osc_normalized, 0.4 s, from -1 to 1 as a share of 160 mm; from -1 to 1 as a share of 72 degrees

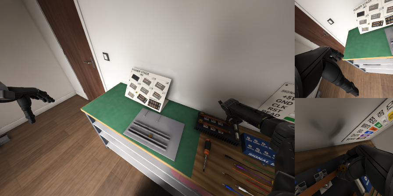R 476 -641 83, 0 -1 -100, -14 -99 1, 19, tips 11 24 104, 19 55 105, 5 55 106, -9 35 47, -18 36 42. L 426 331 404, 0 0 -100, -100 0 0, 81, tips 13 10 103, 18 -89 104, 3 -90 105, -11 -90 102, -24 -88 86. Base. Camera 138 -11 664, 75 -10 -65, -13 -99 0

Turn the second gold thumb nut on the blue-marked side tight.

[-0.014, 0.003, -0.006, 0.007, 0.000, 0.620, 0.39, 0.006, -0.006, 0.000, 0.002, 0.010, 0.000, 0.000, 0.008, 0.000, 0.002, 0.001, 0.010, -0.002, -0.009, 0.013, -0.004, -0.003, 0.002, 0.000, 0.000, 0.000, -1.00, 0.000, 0.000, 0.000, 0.000, 0.000, 0.000, 0.000, 0.000, 0.000, 0.000, 0.000, 0.000, 0.000, 0.000, 0.000, 0.000, 0.000, 0.000]
